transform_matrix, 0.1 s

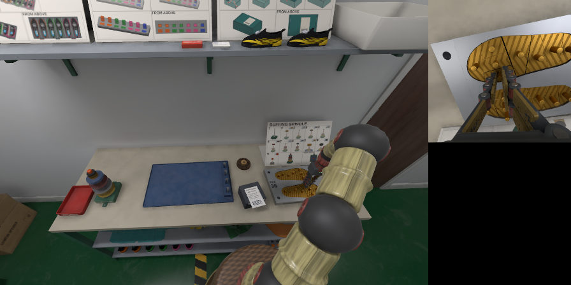R 399 -530 53, 0 0 -100, 34 94 0, 10. Base. Camera 53 160 951, 67 -21 -72, -30 -95 0
matrix: -0.939 0.343 0.003 0.399 0.343 0.939 0.002 -0.530 -0.002 0.003 -1.000 0.053; gripper: 0.010
base: 0.000 0.000 0.000

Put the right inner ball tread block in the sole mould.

matrix: -0.939 0.343 0.004 0.399 0.343 0.939 0.005 -0.531 -0.002 0.006 -1.000 0.051; gripper: 0.021
